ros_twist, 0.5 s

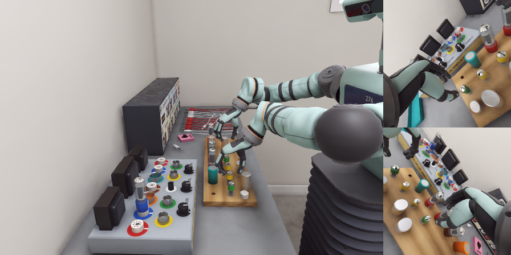R 494 -126 143, 0 0 -100, 97 26 0, 34, tips 13 16 105, 18 63 105, 4 62 105. L 499 64 113, 0 0 -100, -100 0 0, 34, tips 13 -16 104, 17 -62 105, 3 -62 105. Base. Camera 579 711 494, 5 -94 -35, -100 -4 -3

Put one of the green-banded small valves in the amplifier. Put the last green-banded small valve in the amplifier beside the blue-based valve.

right_twist: {linear: {x: 0.005, y: 0.001, z: -0.076}, angular: {x: 0.01, y: 0.00, z: 0.49}}
right_gripper: {position: 0.034}
right_thumb: {thumb_x: 0.000, thumb_y: 0.000, thumb_z: 0.000}
right_index: {index_x: 0.000, index_y: 0.000, index_z: 0.000}
right_middle: {middle_x: 0.000, middle_y: 0.000, middle_z: 0.000}
left_twist: {linear: {x: 0.001, y: -0.007, z: -0.021}, angular: {x: -0.01, y: 0.02, z: 0.00}}
left_gripper: {position: 0.034}
left_thumb: {thumb_x: 0.000, thumb_y: 0.000, thumb_z: 0.000}
left_index: {index_x: 0.000, index_y: 0.000, index_z: 0.000}
left_middle: {middle_x: 0.000, middle_y: 0.000, middle_z: 0.000}
cmd_vel: {linear: {x: 0.000, y: 0.000}, angular: {z: 0.000}}
